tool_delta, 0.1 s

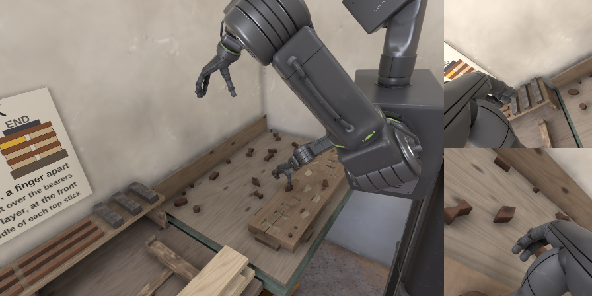R 200 756 1022, -3 100 3, -62 -4 78, 57, tips 18 1 104, 20 71 105, 5 70 105, -9 33 56, -18 33 50. L -39 229 762, 0 100 0, 91 0 -42, 81, tips 13 10 103, 18 -89 104, 3 -90 105, -11 -90 102, -24 -88 86. Base. Camera 837, -5 47 88, 99 11 0

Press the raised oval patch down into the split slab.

R467543512500500505496t497505501i500500500m500500501r500500500l500500500 L501498500500500500500 B500500500
